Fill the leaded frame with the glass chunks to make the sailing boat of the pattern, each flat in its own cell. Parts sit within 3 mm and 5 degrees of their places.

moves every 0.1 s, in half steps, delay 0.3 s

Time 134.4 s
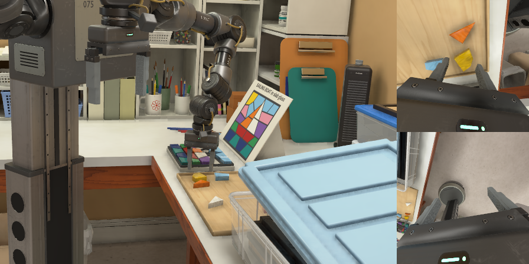C514 R464548511500600500442500419110e403467514 L505651725500600500402500518063e524537769

L502516499
L500508500500500500460
L500502500500500500460
L500500500500500500460
L500500500500500500460
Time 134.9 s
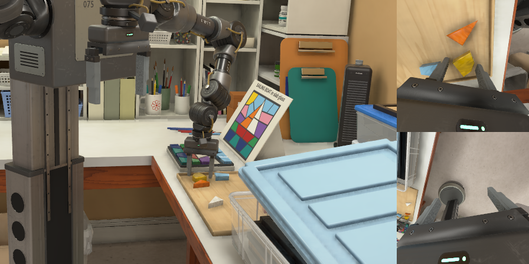C514 R464548511500600500442500419110e403467514 L505657725500600500402500518063e525541767

L500498500500500500490
L500490500500500500490
L500478500499500498490
L500454500
L499438506500498500500
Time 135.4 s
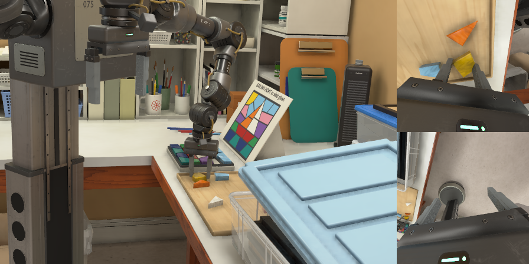C514 R464548511500600500442500419110e403467514 L505658725500600500402500518047e525541767

L504444528500488500500
L506464556500478500500
L511484593500464500500
L515494617500454500500
L518498635500448500500
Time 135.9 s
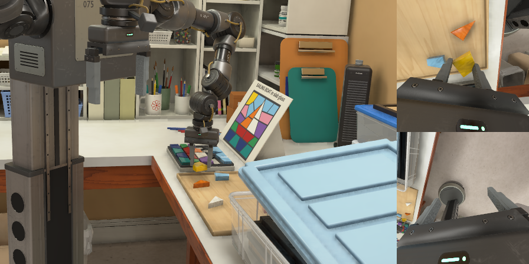C514 R464548511500600500442500419110e403467514 L505647727500600500401500515047e523532771

L518500635500448500500
L517500636500448500500e477462516
L515498635500448500500
L518498635500446500500
L517498636500446500500
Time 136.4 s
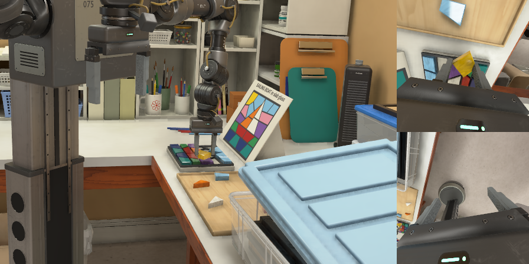C514 R464548511500600500442500419110e403468514 L509645759500600500404500472047e515514778

L518500638502446499500
L515500635502448499500
L516504626502452499500
L514506610502458499500
L510510578502470499500
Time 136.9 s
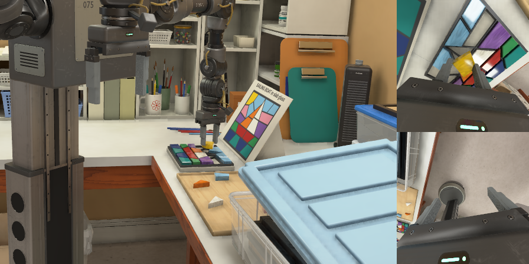C514 R464548511500600500442500419110e403468514 L513645789500600499424499435047e514513779

L504512545500482500500
L501512517500492500500
L501506504
L499502498
hold
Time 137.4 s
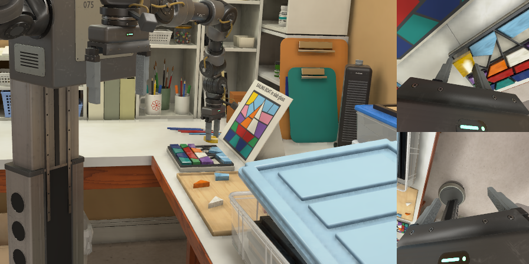C514 R464548511500600500442500419110e403468514 L516647813500600499448499415047e516524778

hold
hold
L500512500500500503500
L498522501498500504500
L498528501
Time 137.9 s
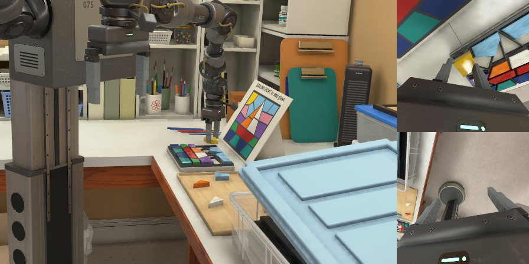C514 R464548511500600500442500419110e403468514 L516648813500600500449500414047e516526777

L500524500
L500516500
L500508500
L500504500
L500504500500500500510
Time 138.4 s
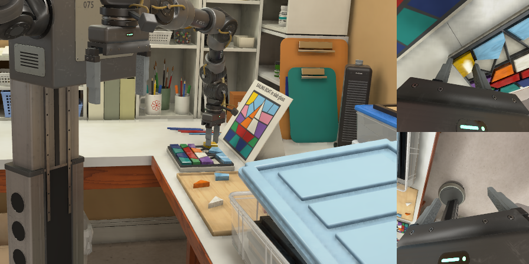C514 R464548511500600500442500419110e403468514 L516653813498600499449498414047e516532776

L500502500500500500507
hold
hold
hold
hold
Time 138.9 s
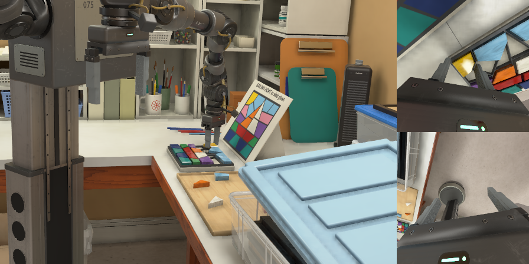C514 R464548511500600500442500419110e403468514 L516655813498600499449498414056e516534776

L500488500
L499476498
L503466490
L507464477500498500493
L517474444
L527488411500498500500
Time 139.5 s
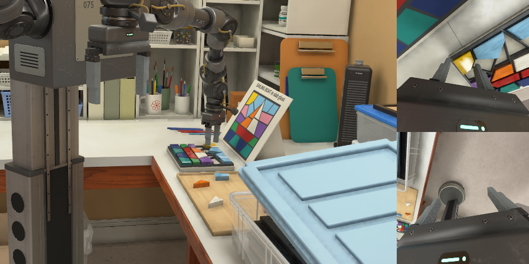C514 R464548511500600500442500419110e403468514 L516652813498600499449498414054e516531776

L537498381500498500500
L539500374500496500500
L541500367500496500500
L541500367500496500500
L543500369500496500500
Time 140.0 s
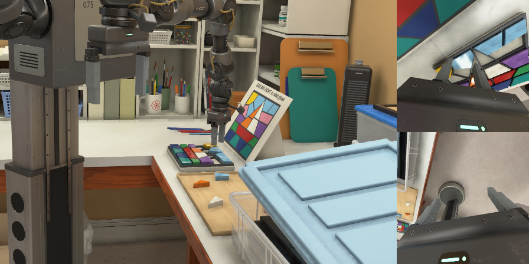C514 R464548511500600500442500419110e403468514 L522648794499600499450499413047e515518778

L541500370
L541500367498496501500
L541500367500496500500
L543502366500496500500
L541502367500496500500
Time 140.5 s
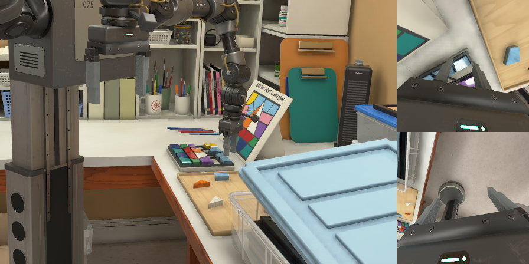C514 R464548511500600500442500419110e403468514 L534647758499600499454499411047e518520776

L541500367500496500500
L541500370500496500500
L541500367500496500500
L543500369
L541500367502496499500
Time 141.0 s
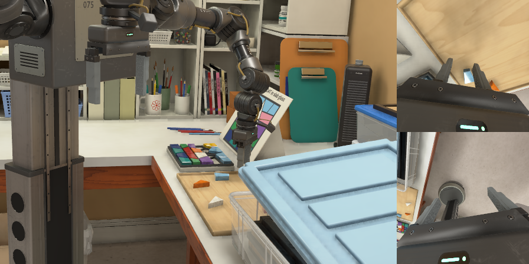C514 R464548511500600500442500419110e403468514 L543647728500600499456499410047e526531769

L541502370502496499500
L539506377502496499500
L534508390
L523512422500498500500
L513514457
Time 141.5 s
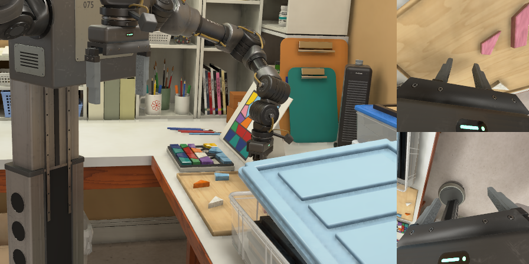C514 R464548511500600500442500419110e403468514 L554648695500600500459500409047e539546749

L503514485
L500508497
hold
hold
L500500500
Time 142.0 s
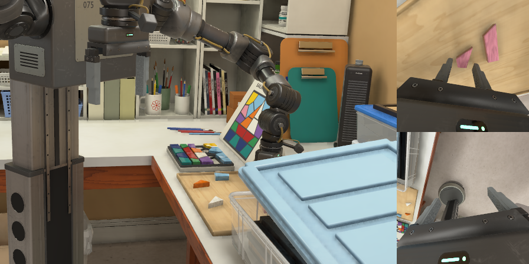C514 R464548511500600500442500419110e403468514 L558651681500600500460500408047e544553733

hold
hold
hold
L498514501
L498526501
L498530501
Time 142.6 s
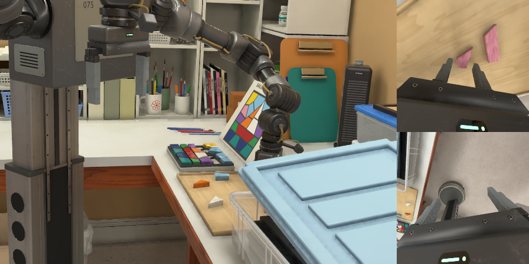C514 R464548511500600500442500419110e403468514 L558651681500600500460500408047e544553733

L502524499
L500516500
L500508500500500500460
L500502500500498500460
L500500500500500500460
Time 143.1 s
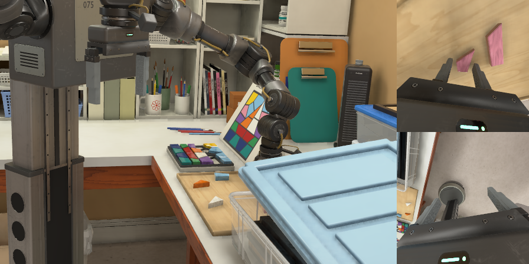C514 R464548511500600500442500419110e403468514 L558656681500600500460500408047e543556732

L500500500500500500467
L500498500
L500490500
L500476500
L498454501
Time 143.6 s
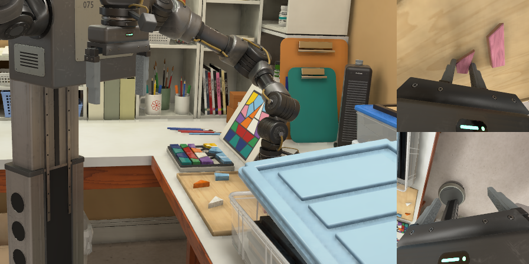C514 R464548511500600500442500419110e403468514 L558657681500600500460500408032e543556731

L495438506500502500500
L488446527500506500500
L477464556500512500500
L464484591500522500500
L452494618500528500500
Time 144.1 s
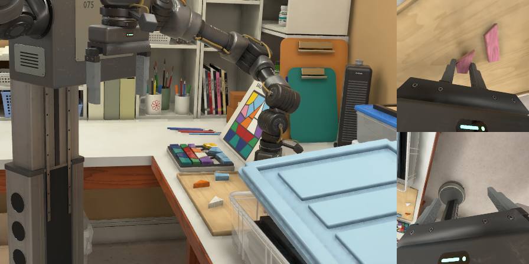C514 R464548511500600500442500419110e403468514 L558649681500600500460500408032e544552734

L446500633500530500500
L443498635500532500500
L443498632498532501500
L444498634500532503500
L444500634500532500500
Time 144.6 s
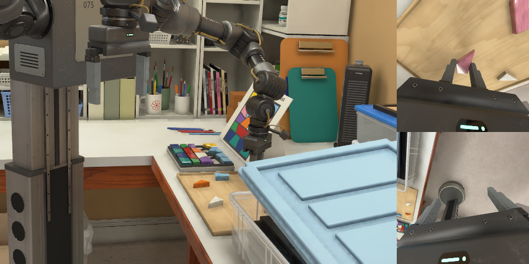C514 R464548511500600500442500419110e403468514 L548645704501600500444500417032e536542754

L444500634500530500500
L444498634500530500500
L446498633500532500500
L444498634500532500500
L444500634500532500500
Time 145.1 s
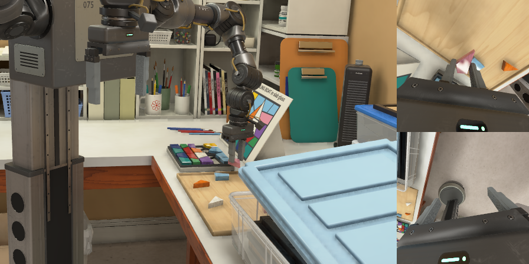C514 R464548511500600500442500419110e403468514 L534645738500600500424500436032e522525773

L445498636500532500500e480472513
L444500634500532500500e481486512
L446500633499532498500e494502505
L444500634500532500500e498514501
L448502626500530500500e504532499
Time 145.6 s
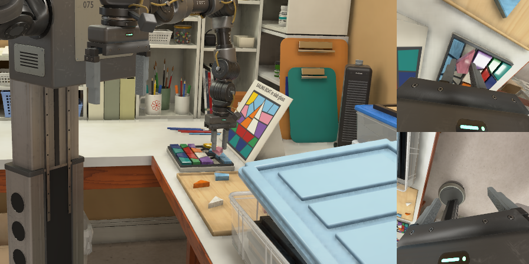C514 R464548511500600500442500419110e403467514 L520645771499600500409499459032e515512778

L455508608500526500500
L469510577502518499500
L482514542502510499500
L492510516
L498504504
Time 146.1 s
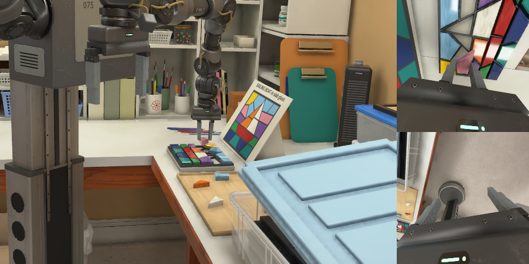C514 R464548511500600500442500419110e403468514 L508645803499600500401499484032e515518778

L500502500
hold
hold
hold
L500510500
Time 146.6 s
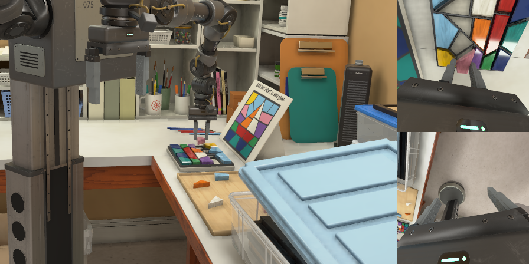C514 R464548511500600500442500419110e403468514 L505648809500600500401500488032e515524778

L499518498
L499522498500500503500
L500518500
L500514500
L500508500
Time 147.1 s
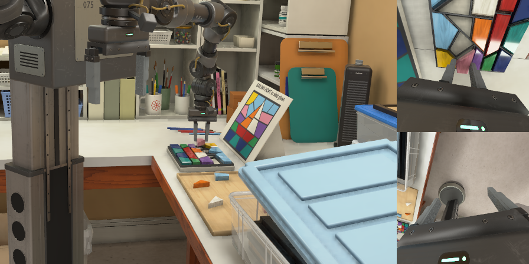C514 R464548511500600500442500419110e403468514 L505650809500600500401500488032e515526778

L498502501
L500502500500500500510
L500500500500500500507
hold
hold
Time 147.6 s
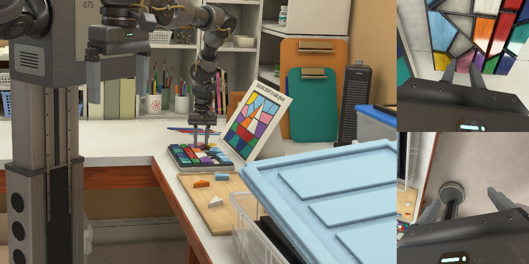C514 R464548511500600500442500419110e403468514 L505653809499600500401499488032e515529777

hold
hold
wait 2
L500492500
L499484498
L501476492
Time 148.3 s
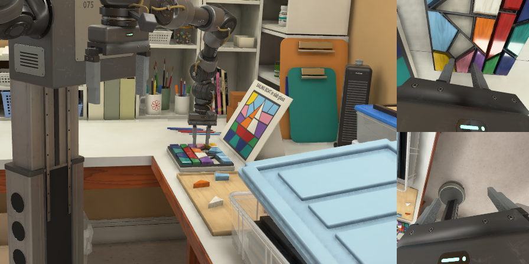C514 R464548511500600500442500419110e403468514 L505653809499600500401499488039e516529777

L506472478500500500526
L516480445
L522492414
L527500388499500498500
L530500378
